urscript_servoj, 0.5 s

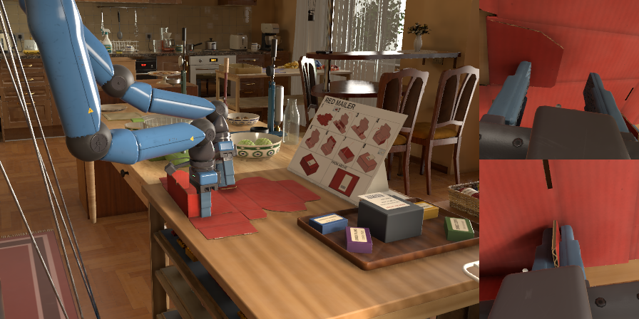R joints -15 4 87 -1 -89 20, 455 -117 795, 3 0 -100, -8 -100 0, 7. L joints -10 34 43 22 -76 0, 599 37 816, -3 -37 -93, -8 -92 37, 60. Torso joints 737. Base. Camera -94 -1328 1310, 46 85 -27, 88 -47 1
servoj([-0.2628, 0.0705, 1.5225, -0.0108, -1.5614, 0.3412]) # right
rq_move(237) # right
servoj([-0.1795, 0.5939, 0.7578, 0.3922, -1.3338, -0.0012]) # left
rq_move(93) # left
set_torso([0.737])
set_base([0.000, 0.000, 0.0000])

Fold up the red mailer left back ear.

servoj([-0.2551, 0.0737, 1.5648, -0.0123, -1.5703, 0.3406]) # right
rq_move(123) # right
servoj([-0.1962, 0.4224, 1.1609, 0.1167, -1.5447, 0.1084]) # left
rq_move(94) # left
set_base([0.000, 0.000, -0.0001])
